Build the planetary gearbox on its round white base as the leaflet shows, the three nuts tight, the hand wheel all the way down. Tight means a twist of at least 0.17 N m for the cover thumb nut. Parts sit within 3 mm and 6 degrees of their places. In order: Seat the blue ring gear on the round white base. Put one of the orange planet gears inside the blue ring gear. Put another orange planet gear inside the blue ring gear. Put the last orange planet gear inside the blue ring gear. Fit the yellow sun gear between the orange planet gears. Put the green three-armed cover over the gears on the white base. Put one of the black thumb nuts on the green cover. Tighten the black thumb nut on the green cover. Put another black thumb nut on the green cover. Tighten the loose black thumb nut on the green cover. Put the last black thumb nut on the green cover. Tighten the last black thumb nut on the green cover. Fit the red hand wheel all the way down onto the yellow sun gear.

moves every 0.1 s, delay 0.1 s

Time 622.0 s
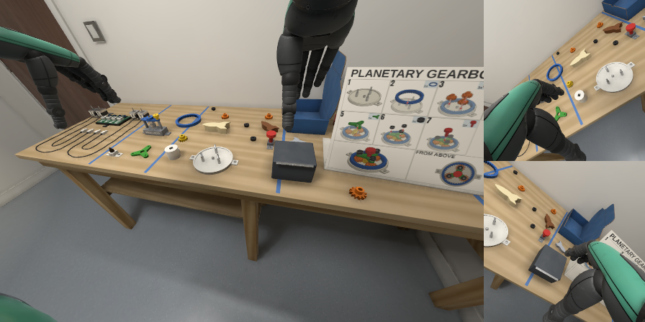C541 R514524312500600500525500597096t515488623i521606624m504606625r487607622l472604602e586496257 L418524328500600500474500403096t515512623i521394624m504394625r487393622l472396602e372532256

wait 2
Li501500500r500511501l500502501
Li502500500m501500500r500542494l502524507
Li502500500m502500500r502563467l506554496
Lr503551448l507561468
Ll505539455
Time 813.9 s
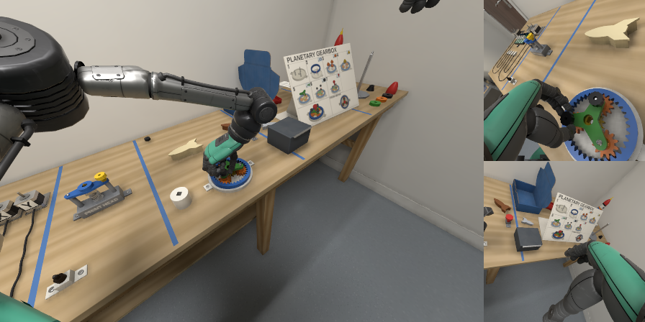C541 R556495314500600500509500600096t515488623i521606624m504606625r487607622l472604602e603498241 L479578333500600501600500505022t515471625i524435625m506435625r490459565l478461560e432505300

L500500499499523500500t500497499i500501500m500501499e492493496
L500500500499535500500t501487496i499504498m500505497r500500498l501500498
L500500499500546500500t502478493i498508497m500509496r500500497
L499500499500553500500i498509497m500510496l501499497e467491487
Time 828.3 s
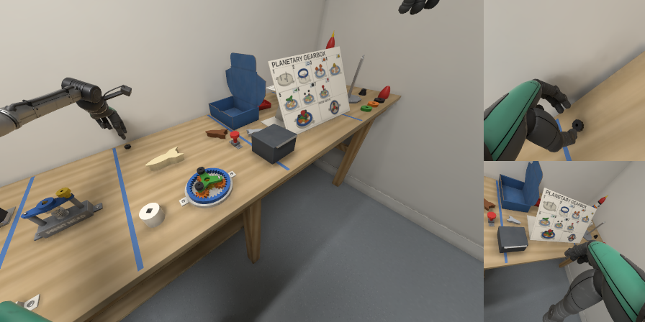C541 R556495314500600501509499600096t515488623i521606624m504606625r487607622l472604602e603498241 L372574392500600500556500417036t515479624i524428625m506429625r490460566l478461559e393523286

hold
hold
hold
hold
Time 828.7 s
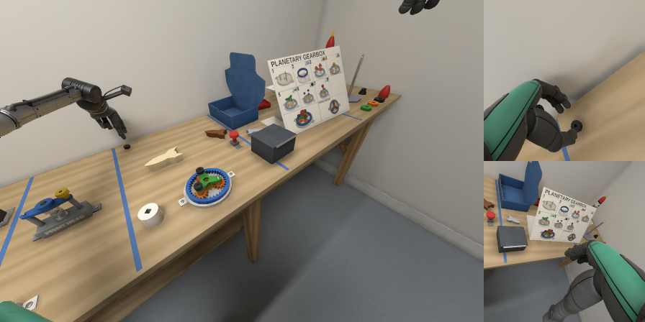C541 R556496314500600500509500600096t515488623i521606624m504606625r487607622l472604602e603498241 L372574392500600500556500417036t515479624i524428625m506429625r490460566l478461559e392523286

hold
L496499497500498500500
L492500494500496500500
L493505494500496500500
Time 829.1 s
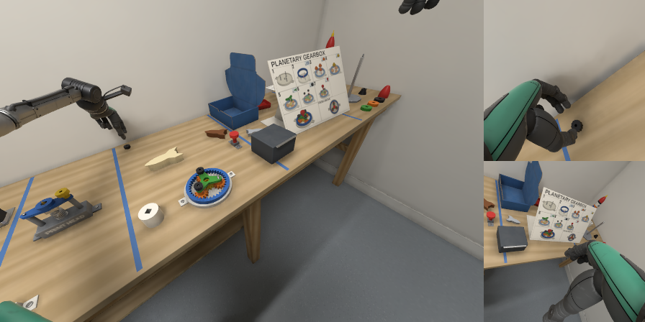C541 R556496314500600500509500600096t515488623i521606624m504606625r487607622l472604602e603498241 L371573391500600500556500417036t515479624i524428625m506429625r490460566l478461559e392523286

L497509497
hold
L500502500
hold
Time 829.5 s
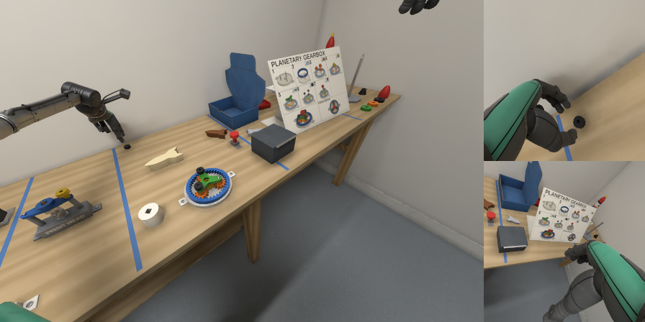C541 R556496314500600500509500600096t515488623i521606624m504606625r487607622l472604602e603498241 L369576390500600500559500420036t515479624i524428625m506429625r490460566l478461559e391524285

hold
L500506500
L500514501
L501521501500500499500
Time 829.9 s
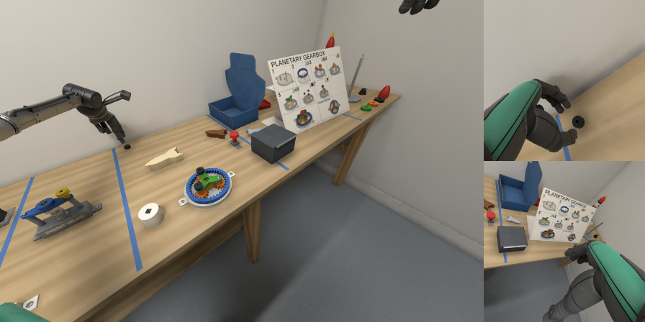C541 R556496314500600500509500600096t515488623i521606624m504606625r487607622l472604602e603498241 L369578390500600500559500420036t515479624i524428625m506429625r490460566l478461559e391525285

L501523500
L500520500
L500515500
L500508499
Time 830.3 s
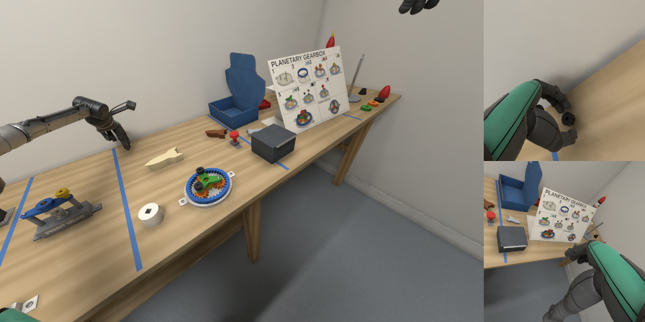C541 R556496314500600500509500600096t515488623i521606624m504606625r487607622l472604602e603498241 L370587390501600500559499420036t515479624i524428625m506429625r490460566l478461559e391528286

hold
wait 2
L499500500t500496500i500505500m500505500
L498498499
Li500505500m500505500
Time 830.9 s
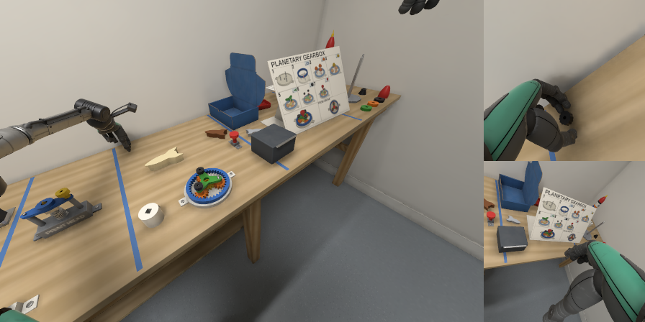C541 R556496314500600500509500600096t515488623i521606624m504606625r487607622l472604602e603498241 L370588390501600500559500420034t515478624i524429625m506429625r490460566l478461559e391528286

Lt500496500i500505500m500505500
Lt500496500i500505500m500505500
Lt500496500i500505500m500505500
Lt500496500i500505500m500505500
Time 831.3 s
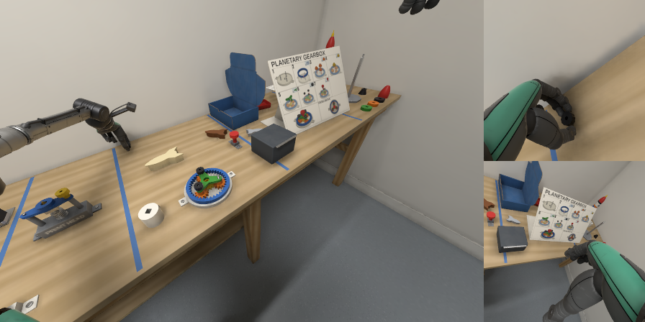C541 R556496314500600500509500600096t515488623i521606624m504606625r487607622l472604602e603498241 L369587390501600500559499420022t515473624i524436625m506436625r490460566l478461559e391528286

Lt500501500i500503500m500501500
Lt500495499i499501499m500502499
L500498500t501490498i499502499m500503498r500500498l501500498
L500491500t501486496i499504498m500505497r500500497
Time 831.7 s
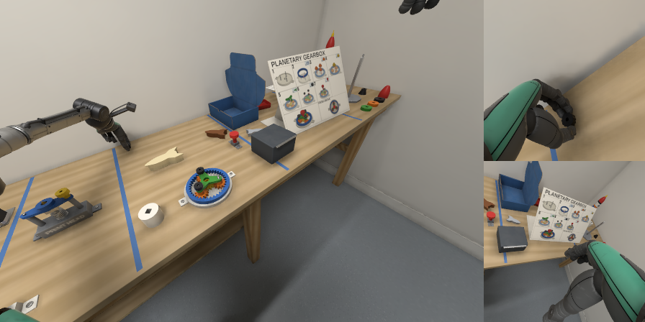C541 R556496314500600500509500600096t515488623i521606624m504606625r487607622l472604602e603498241 L369587390500600500559500420020t515473625i524439626m506439626r490460566l478461559e391528286

L503482498501499500500t501488497l501499497
L514474492501496500500i499507498m500506498r500500497
L526471485500494500500m500507498r500500497l500500498e488485487
L537473480500492500500l500500498
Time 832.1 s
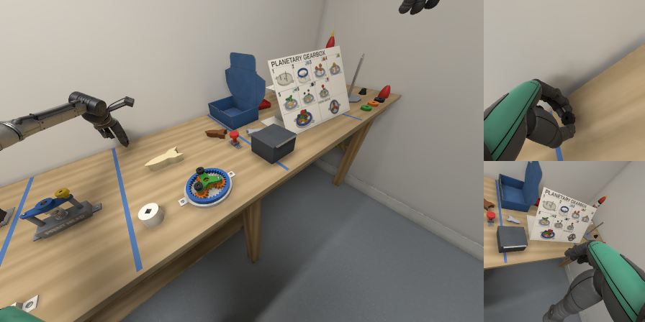C541 R556496314500600500509500600096t515488623i521606624m504606625r487607622l472604602e603498241 L371581389500600501561500421018t515470624i524438625m506438625r491460563l479460556e389526283

L544479476500491500500t501489497r500500497l500500498
L548485474499490500500
L549487473499489499500r499500497l500499498
L549489473499488499500
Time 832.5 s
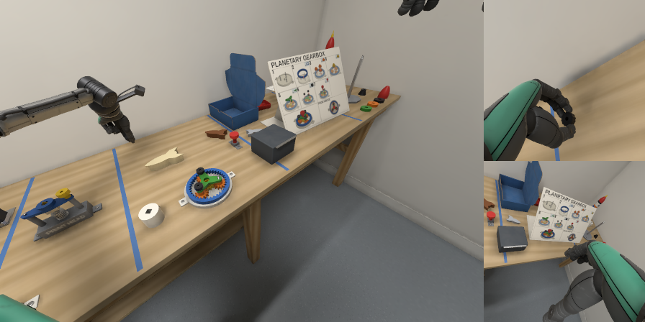C541 R556496314500600500509500600096t515488623i521606624m504606625r487607622l472604602e603498241 L389572379500600501571501429017t515471624i524438625m506439625r491460559l479460554e384523278

L549491473499487499500e504492505
L550493473499487500500t501488497r500499499l500499498e508490508
L550494472499487500500e511491511
L550495472499487500500e513492513
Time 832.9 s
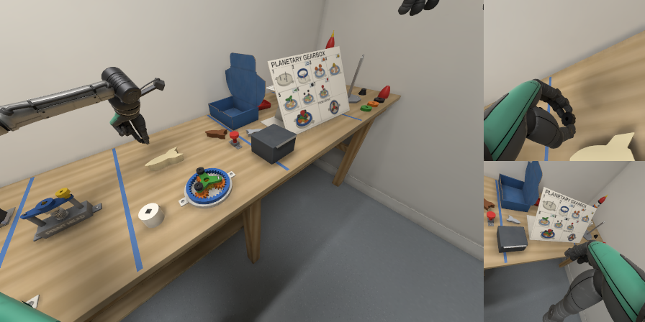C541 R556496314500600500509500600096t515488623i521606624m504606625r487607622l472604602e603498241 L409567368500600501582501443017t515471624i524438625m506439625r490460557l478459552e386520279

L551496472499487499500i499506499r500498499e517492517
L551497472499487499500e520492519
L550498473499488500500e523491520
Re500500500 L550498473499488500500e527486519
